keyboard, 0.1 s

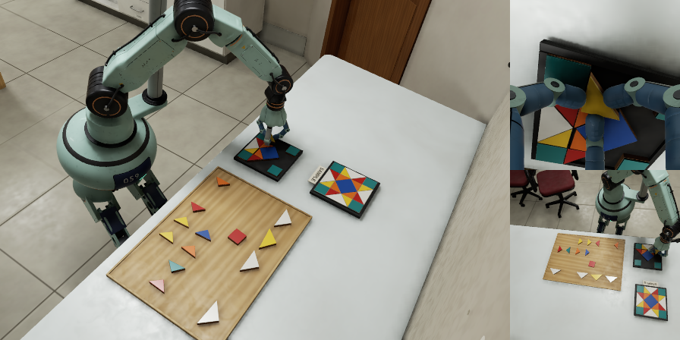R 133 1006 1130, -1 100 0, 69 1 -73, 19, tips 0 -18 132, 15 8 132, -15 8 132. Base. Camera 1036, 6 72 69, 100 -8 0

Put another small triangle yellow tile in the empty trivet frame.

> f2 s1 x15
